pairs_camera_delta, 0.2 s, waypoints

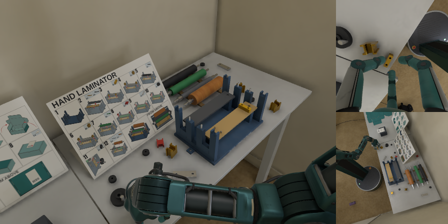R -45 293 629, 10 74 66, 64 46 -61, 36, tips 0 -27 152, 22 13 152, -22 13 152. Base. Camera 695, -7 -75 -66

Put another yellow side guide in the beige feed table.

position x=-11 y=+24 z=+2 rotation rx=-0.9 ry=-3.4 rz=-1.1 grip=-1 thumb thumb_x=+0 thumb_y=+0 thumb_z=+0 index index_x=+0 index_y=+0 index_z=-1 middle middle_x=+0 middle_y=+0 middle_z=+0 | base forward=+0 left=+0 turn_left=+0.0
